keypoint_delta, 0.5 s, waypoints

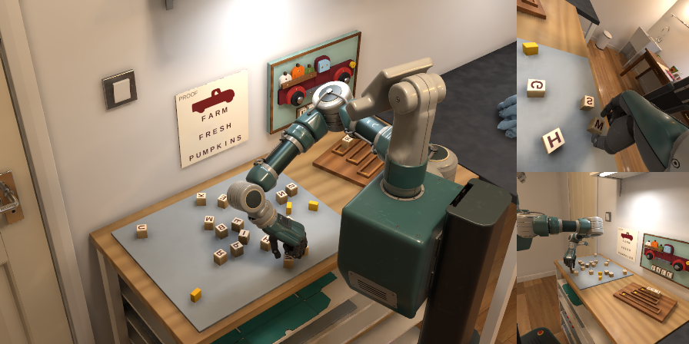R 77 1173 1223, 0 100 0, 100 0 -3, 22, tips 15 21 124, 15 73 125, 6 43 74, -10 40 66, -21 39 59. Base. Camera 1220, 0 60 80, 100 0 0

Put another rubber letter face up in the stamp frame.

R500511500521499500477499501t500510500i500489500m500500500r500500500l500500500 B500500500
